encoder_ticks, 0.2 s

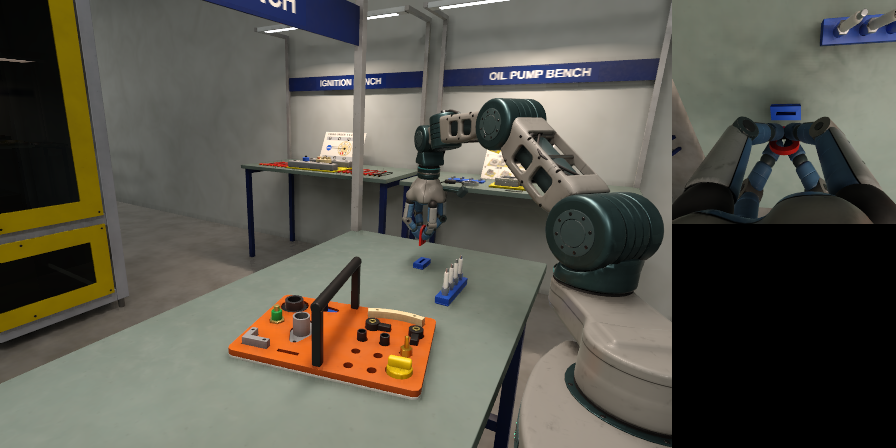R joints 66 -29 48 58 5 70 -86, 538 -480 101, 4 -7 -100, 72 69 -2, 8, tips 0 -13 156, 13 0 157, 0 14 156, -14 0 156. Torso joints 591. Base. Camera 131 551 413, 55 -80 -26, -82 -57 1
2796,1722,2592,2703,2109,2844,1069,8,0,-13,156,13,0,157,0,14,156,-14,0,156,591,0,0,2048

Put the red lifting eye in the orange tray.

2821,1654,2465,2803,2125,2822,1139,0,0,-1,149,-7,0,144,0,-6,144,6,0,144,591,0,0,2048
